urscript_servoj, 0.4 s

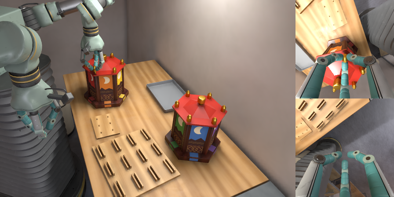R joints 117 50 -101 98 -113 122 -61, 480 -297 280, 0 0 -100, -40 -92 0, 17, tips 0 -17 146, 14 8 147, -14 9 146. L joints 108 39 -94 121 -108 108 -90, 400 149 218, 0 0 -100, -74 -68 0, 10, tips 0 14 145, 11 -6 145, -11 -6 145. Torso joints 352. Base. Camera 849 -642 713, -20 78 -60, 96 28 4
servoj([2.0502, 0.8788, -1.7545, 1.7141, -1.9778, 2.1240, -1.0645]) # right
rq_move(224) # right
set_thumb([0.000, -0.017, 0.146]) # right
set_index([0.014, 0.008, 0.147]) # right
set_middle([-0.014, 0.009, 0.146]) # right
servoj([1.8934, 0.6745, -1.6334, 2.1187, -1.8927, 1.8937, -1.5720]) # left
rq_move(237) # left
set_thumb([0.000, 0.014, 0.145]) # left
set_index([0.011, -0.006, 0.145]) # left
set_middle([-0.011, -0.006, 0.145]) # left
set_torso([0.352])
set_base([0.000, 0.000, 0.0000])

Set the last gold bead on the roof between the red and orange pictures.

rq_move(225) # right
servoj([1.8725, 0.6755, -1.6411, 2.1291, -1.9097, 1.8775, -1.5562]) # left
rq_move(231) # left
set_thumb([0.000, -0.008, 0.132]) # left
set_index([-0.015, 0.011, 0.124]) # left
set_middle([0.015, 0.009, 0.124]) # left
set_base([0.000, 0.000, 0.0001])
